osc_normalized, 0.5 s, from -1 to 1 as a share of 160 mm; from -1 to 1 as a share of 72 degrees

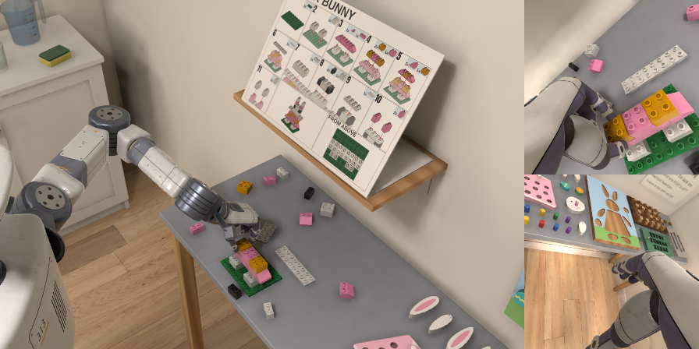R 444 -239 1027, 0 0 -100, 100 0 0, 96, tips 15 -12 123, 21 106 124, 4 106 125, -13 107 122, -28 104 102. L 461 353 868, 0 1 -100, -85 -52 -1, 15, tips 15 -25 124, 16 -65 126, 7 -45 62, -10 -42 56, -22 -42 51. Base. Camera 449 -612 1944, 4 75 -66, 100 -6 0

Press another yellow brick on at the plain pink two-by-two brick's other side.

[0.000, 0.000, 0.000, 0.000, 0.000, 0.000, -1.00, 0.000, 0.000, 0.000, 0.000, 0.000, 0.000, 0.000, 0.000, 0.000, 0.000, 0.000, 0.000, 0.000, 0.000, 0.000, -0.004, 0.006, -0.066, 0.000, 0.000, 0.000, 1.00, 0.000, 0.000, 0.000, 0.000, 0.000, 0.000, 0.000, 0.000, 0.000, 0.000, 0.000, 0.000, 0.000, 0.000, 0.000, 0.000, 0.000, 0.000]
